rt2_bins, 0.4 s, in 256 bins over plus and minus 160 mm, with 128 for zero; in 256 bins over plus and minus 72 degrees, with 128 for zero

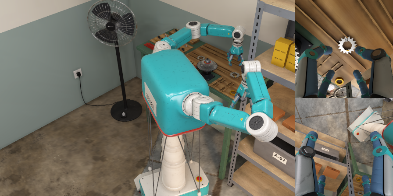R 254 -299 260, 0 0 -100, 0 100 0, 126, tips 0 -73 123, 72 0 123, 0 72 123, -72 0 123. L 533 230 113, 0 1 -100, 93 37 0, 65, tips 0 39 123, 39 0 123, 0 -39 123, -39 0 123. Base. Camera -471 -1231 1263, 20 74 -64, 95 -31 -7

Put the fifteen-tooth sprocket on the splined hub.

0 128 128 128 128 128 128 0 128 128 128 128 128 128 128 128 128 128 128 128 134 126 81 128 128 128 125 128 128 128 128 128 128 128 128 128 128 128 128 128 128 128
